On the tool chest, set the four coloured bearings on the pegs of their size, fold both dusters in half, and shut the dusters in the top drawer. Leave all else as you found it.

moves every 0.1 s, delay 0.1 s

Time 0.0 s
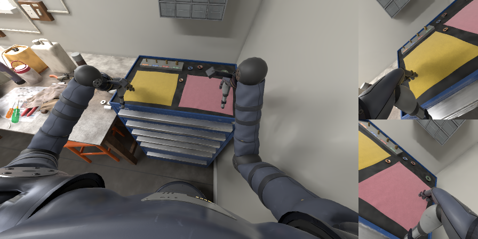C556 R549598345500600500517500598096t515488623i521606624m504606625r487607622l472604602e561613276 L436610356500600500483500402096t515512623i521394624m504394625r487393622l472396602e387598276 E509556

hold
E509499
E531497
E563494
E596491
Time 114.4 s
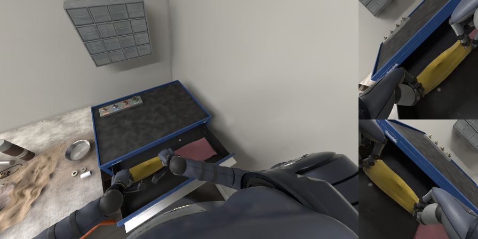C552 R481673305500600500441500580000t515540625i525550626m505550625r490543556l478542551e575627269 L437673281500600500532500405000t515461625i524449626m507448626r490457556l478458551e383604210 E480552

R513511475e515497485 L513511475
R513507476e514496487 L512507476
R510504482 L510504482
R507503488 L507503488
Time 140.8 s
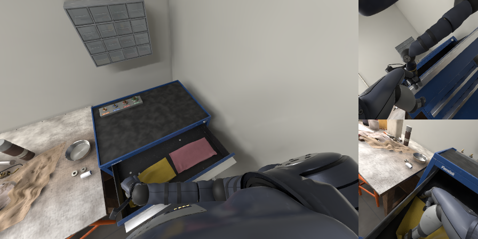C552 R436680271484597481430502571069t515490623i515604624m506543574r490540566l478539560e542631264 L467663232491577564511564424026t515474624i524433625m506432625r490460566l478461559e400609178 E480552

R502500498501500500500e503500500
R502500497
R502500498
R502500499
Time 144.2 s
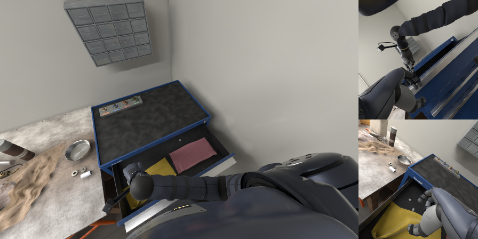C552 R449651281490599493439499580041t516509624i515586625m506543574r490540566l479539560e544631267 L467663232491577564511564424026t515474624i524433625m506432625r490460566l478461559e400609178 E480552

R546485521505501493500t499500500i500498500m500501500r500501500l501500500e528497515
R547490523504501494500t500506500i500493500m500500499r500500499l500500499e535495513
R547494524t500497500i500501500m500500501r500500501l501500500e541492513
R547497525501500498500e548489512
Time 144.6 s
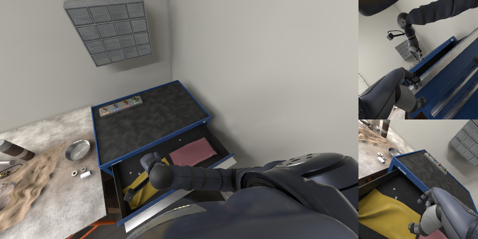C552 R469645290499600500441499580035t515513625i515581626m506544574r490540566l479539559e557629273 L467663232491577564510564424026t515474624i524433625m506432625r490460566l478461559e400609178 E480552

R548499525e552485510
R547500525e553481509
R544499524
R534499518
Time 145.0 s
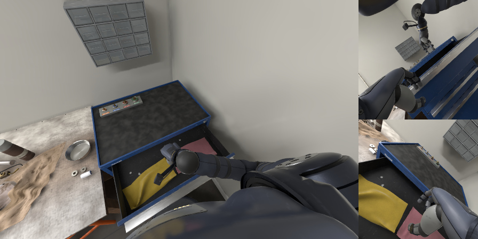C552 R490644301500600501440499580039t515510625i515584626m506544575r490540566l479539559e579623277 L467663232491577564510564424026t515474624i524433625m506432625r490460566l478461559e400609178 E480552

R522500512
R511500506
hold
hold
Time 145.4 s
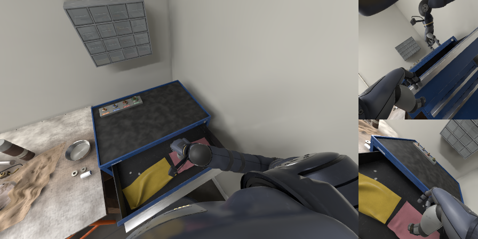C552 R499644305500600500440500580039t515510625i515584626m506544575r490540566l479539559e591616279 L467663232491577564510564424026t515474624i524433625m506432625r490460566l478461559e400609178 E480552

hold
L498500504t500496500i500504500m500504500
L496500508t500495500i500505500m500505500
L492500516i500505500
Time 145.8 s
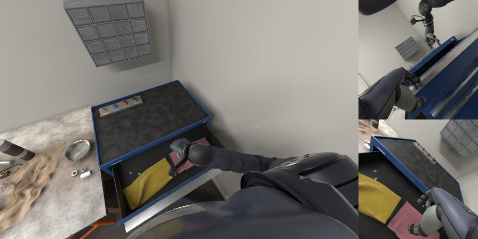C552 R498644305500600500440500580039t515510625i515584626m506544575r490540566l479539559e591616279 L466663233491577564510564424023t515472624i524434625m506434625r490460566l478461559e400609178 E480552

L487500524t500496500i500504500m500504500
L482500532t501494498i499503499m500503499
L477501540t502484495i498508498m500503500r500500497l501500498
L474502545t502477491i498512496m500506498
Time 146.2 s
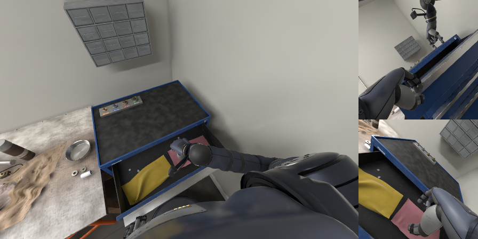C552 R498644306500600501440499580039t515510625i515584626m506544575r490540566l479539559e591616279 L461663244491577564510564424009t515465623i523440625m506444622r490460566l478461559e395608182 E480552

L474502545t502483494i499509497m500504499r500500497l501500497e484496521
L475502544t500492497r500500497l501500497
L475502544500500500500t498513504i501494502m500490505r500500502l500500502
L475502544t498513504m500488506r500500502
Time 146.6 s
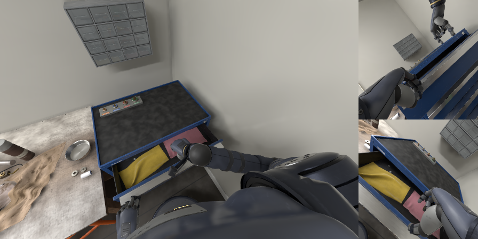C552 R498644305500600501440499580039t515510625i515584626m506544575r490540566l479539559e591616279 L452663262491577564510564424000t516454620i523445623m506448621r490460562l479461556e390607190 E480552

L475501544m500487506
L475500545m500487506r500500502
L477500543m500488504l500500501e491497520
L480500537m500489504
